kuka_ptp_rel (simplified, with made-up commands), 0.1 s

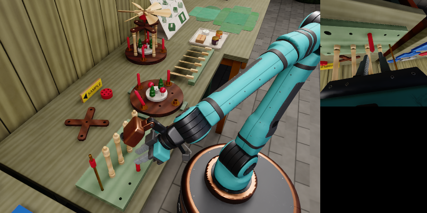R joints -75 -25 133 -40 39 60, 266 417 109, 54 45 -71, -64 77 0, 28. Camera -76 694 742, 49 -54 -68, -75 -67 0

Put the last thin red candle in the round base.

PTP_REL {A1 0.10, A2 0.43, A3 0.93, A4 -1.11, A5 -1.08, A6 1.36}
